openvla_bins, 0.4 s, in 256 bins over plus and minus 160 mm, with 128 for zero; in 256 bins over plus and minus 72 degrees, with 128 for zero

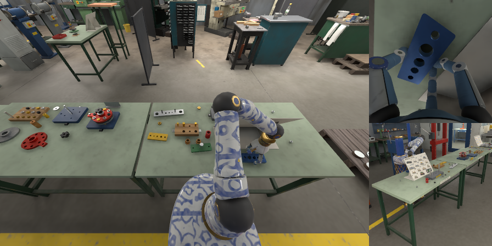R 431 199 782, 0 64 77, 3 -77 64, 37, tips 0 -56 146, 7 10 143, -6 10 143. Base. Head 0 50. Camera 1603, 0 -65 -76

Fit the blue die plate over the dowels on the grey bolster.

126 115 103 128 142 144 39 128 128 128 130 127 128 126 127 129 128 128 128 128 128
